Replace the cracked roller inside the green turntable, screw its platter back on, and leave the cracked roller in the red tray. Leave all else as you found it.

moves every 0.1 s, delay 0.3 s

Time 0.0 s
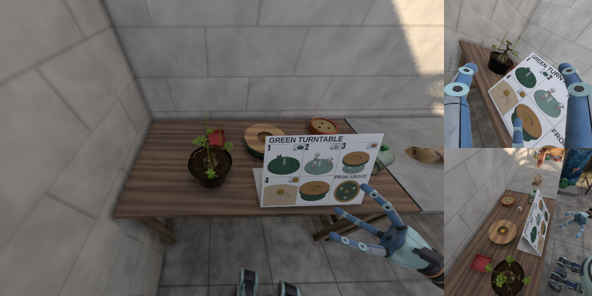C549 R580606286428506569569498572142t500418647i571541647m429541647e589523241

hold
R500496503495497497500
R501491508488492492500
R500487513482490488500
R500484516479491486500
R500482517476494485500
R499481518475498484500
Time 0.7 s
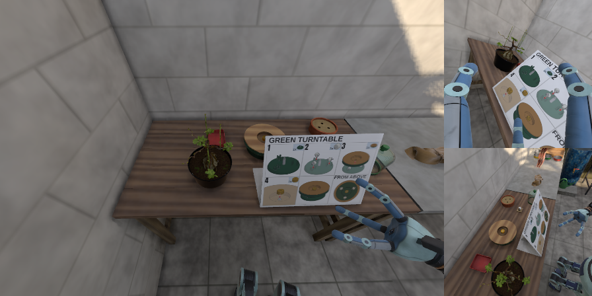C549 R579603288423524559562503579142t500418647i571541647m429541647e579517240

R499479519475504483500
R498478520475510482500
R498476522477516482500
R498476523480521483500
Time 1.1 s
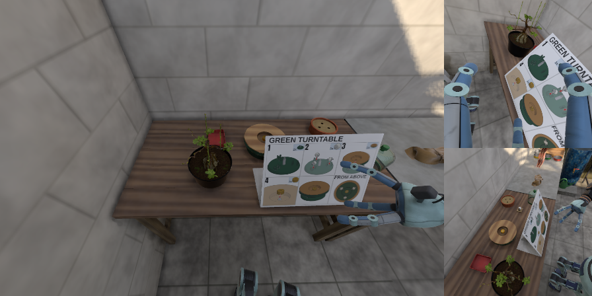C549 R579597295429556542560516579142t500418647i571541647m429541647e564512236

R497476523486526485500
R497476523490529487500
R497476522495532490500
R498477522500533493500
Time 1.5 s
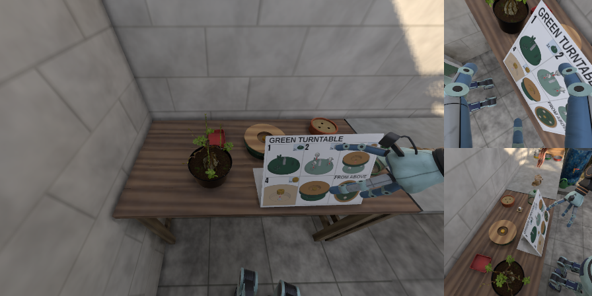C549 R579588304457584533582521554142t500418647i571541647m429541647e549508227

R498477522504533496500
R497477522507533498500
R497478521510533501500
R497477521513533504500
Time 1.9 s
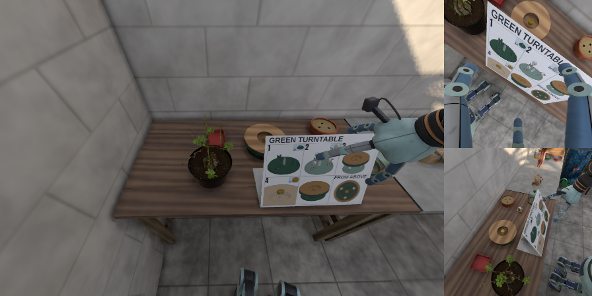C549 R579577315490590542599510503142t500418647i571541647m429541647e542507214

R498479520515530506500
R498481519515527508500
R498486515513521508500
R499489511511515507500
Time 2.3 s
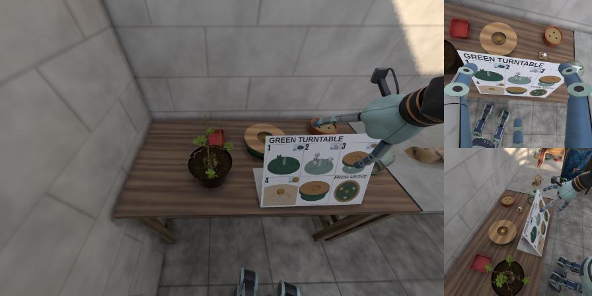C549 R578568324508583555592515463142t500418647i571541647m429541647e543507209

R499493507508510505500
hold
R500500501
hold
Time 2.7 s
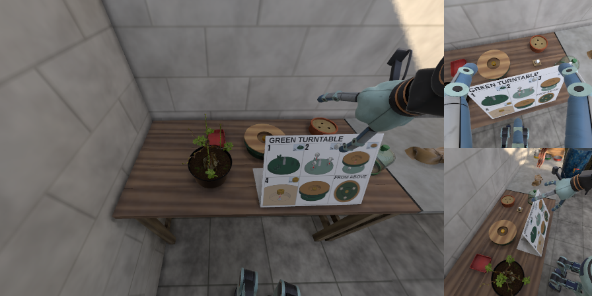C549 R578562330517573566574534442142t500418647i571541647m429541647e544507206

hold
B504499504
B516497514
B531495527
B544494538
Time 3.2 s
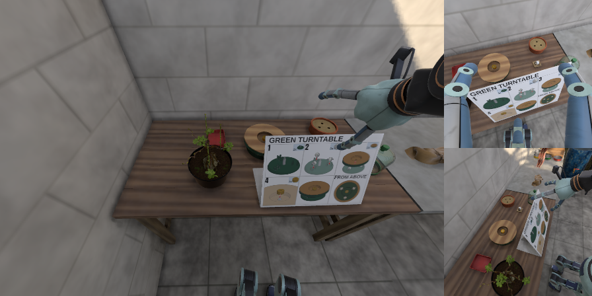C549 R578562330517573566574534442142t500418647i571541647m429541647e544507206

B554493546
B557492549
B555492548
B549493542
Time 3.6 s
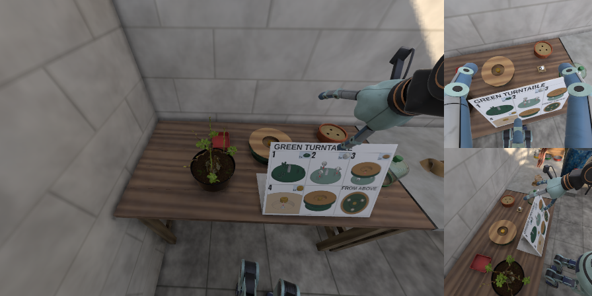C549 R578562330518573566574534442142t500418647i571541647m429541647e544507206

B538494533
B524496521
B509499509
hold
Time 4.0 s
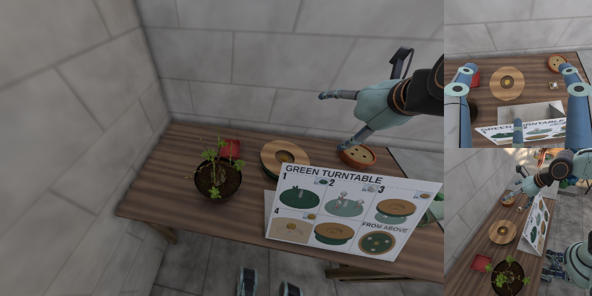C549 R578562330518573566574534442142t500418647i571541647m429541647e544507205

hold
hold
hold
hold
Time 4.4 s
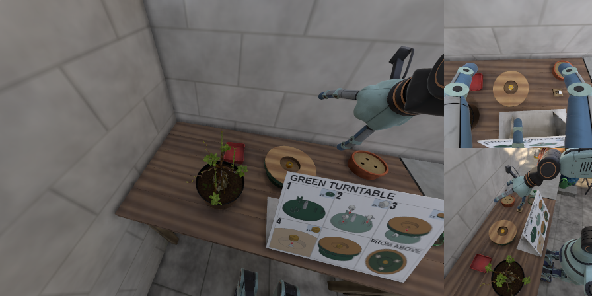C549 R578562330518573566574534442142t500418647i571541647m429541647e544507206

hold
R499510503497503504500t500507500i494497500m506497500
R498522508493506508500t500512500i490494500m510494500
R497533514489509511500t500511500i490494500m510494500
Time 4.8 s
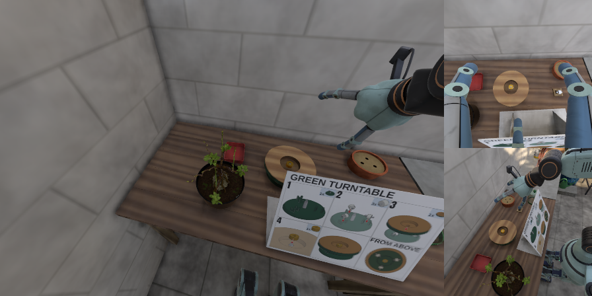C549 R578562330517573566574534442142t500418647i571541647m429541647e544507206

R497541516486511513500t500509499i491495499m509495499
R496548518484514514500t500506500i491495500m509495500
R495552519483516514500t500505500i490494500m510494500
R495554520482517513500t500505500i490494500m510494500
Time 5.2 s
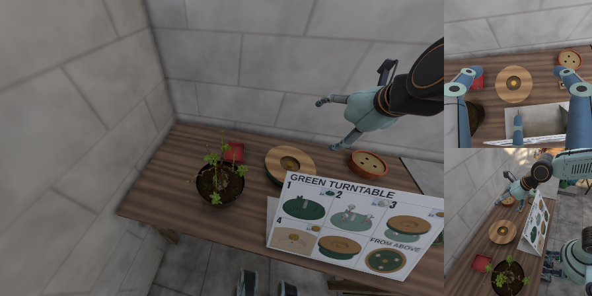C549 R577570333515581557565536433126t500429647i562535647m438536647e547507214

R495554520482518511500t500507500i490494500m510494500
R495554520483518509500t500508500i490494500m510494500
R495553518484518507500t500508500i490494500m510494500
R496549515487515505500t500508500i490494500m510494500
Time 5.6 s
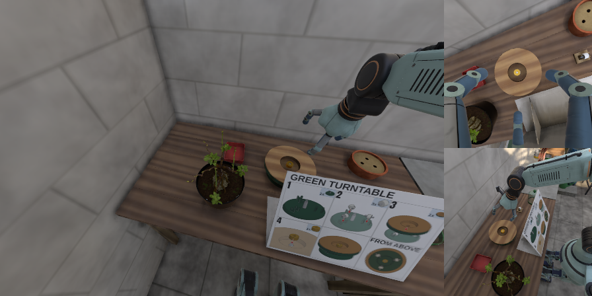C549 R575593341507595532540526412104t500436647i550529647m450529647e553511239

R497544511491511503500t500509500i490494500m510494500
R498537507494507501500t500509500i489494500m511494500
R499531504497504500500t500511500i489494500m511494500
R499524503499503500500t500512500i490495500m510495500
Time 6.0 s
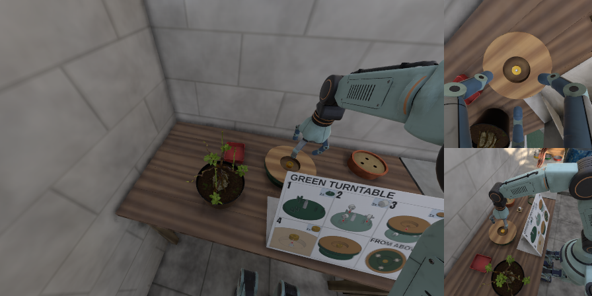C549 R572616348501600507514507401079t500446647i539522647m461522647e557523263

R499517501t500512500i495497500m505497500
R500509500500500500500t500512500i497498500m503498500
Rt500504499i494496498m506496498
Rt500518494i476486488m524486488
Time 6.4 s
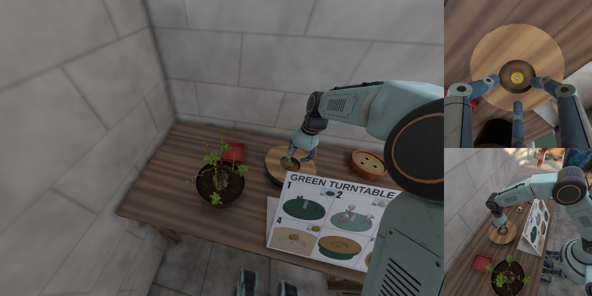C549 R572630350500600500506500400052t500459647i527515647m473515647e558530272

Rt500505499i494497498m506497498
R500501500t500517495i485491492m515491492
R500507500t500495503i513508506m486508506
R500513501i512507505m488507505
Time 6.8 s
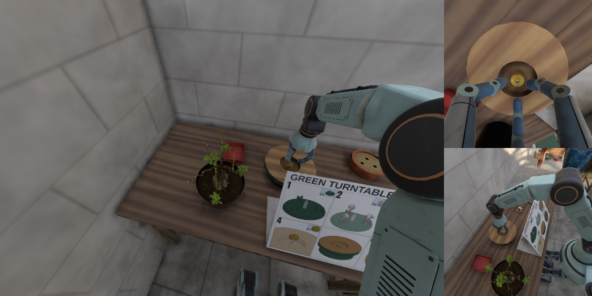C549 R572632350500600500506500400030t500471645i517510644m483510644e558530273

R500515501
R500515501t500497501
R500514501
R500513500
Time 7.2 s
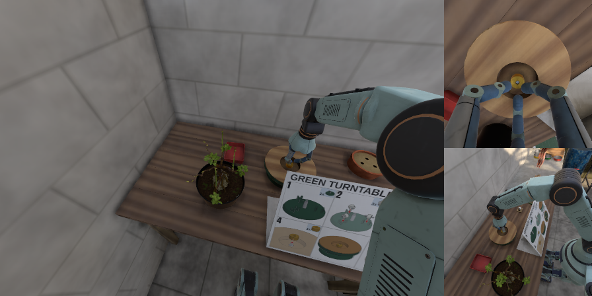C549 R572636350500600500506500400031t500474646i519511646m480511646e559532275

R500508500
hold
hold
Rt500505500i496498500m504498500
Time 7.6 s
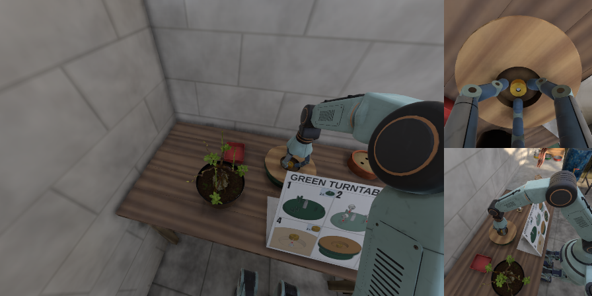C549 R572641350500600500506500400037t500473646i523513647m477513647e559534277

hold
Rt500505500i496497500m504498500
Rt500505500i496497500m504497500
Rt500505500i496497500m504497500
Rt500505500i499500500m500500499
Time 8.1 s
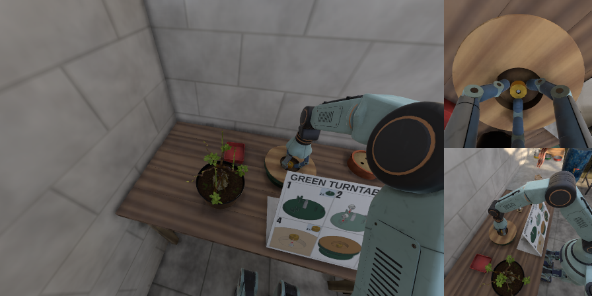C549 R572642350500600500506500400031t500476646i521512647m479512647e559534277

Rt500504498i493496497m507496497
Rt500513493i482490490m518490490
Rt500520488i473484481m528484482
Rt500522488i471483480m529484481
